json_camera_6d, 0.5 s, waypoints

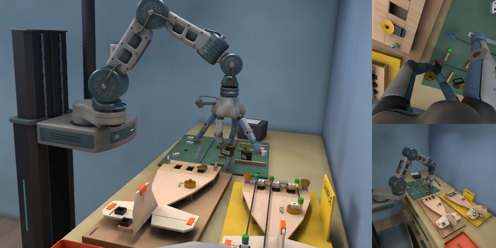R 135 64 1226, -3 97 24, 61 -17 77, 16, tips 0 -16 158, 110 0 149, 0 18 158, -112 0 148. Base. Camera 1254, 4 -97 -24
{"arm": {"position": [0.135, 0.064, 1.226], "rotation": [-0.791, -0.168, 0.589, 0.612, -0.169, 0.773], "gripper": 0.016, "thumb": [0.000, -0.016, 0.158], "index": [0.110, 0.000, 0.149], "middle": [0.000, 0.018, 0.158], "ring": [-0.112, 0.000, 0.148]}, "base": [0.000, 0.000, 0.000]}

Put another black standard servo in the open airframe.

{"arm": {"position": [0.047, 0.058, 1.177], "rotation": [-0.242, -0.237, 0.941, 0.970, -0.027, 0.242], "gripper": 0.001, "thumb": [0.000, -0.012, 0.156], "index": [0.110, 0.000, 0.149], "middle": [0.000, 0.011, 0.155], "ring": [-0.113, 0.000, 0.148]}, "base": [0.000, 0.000, 0.000]}
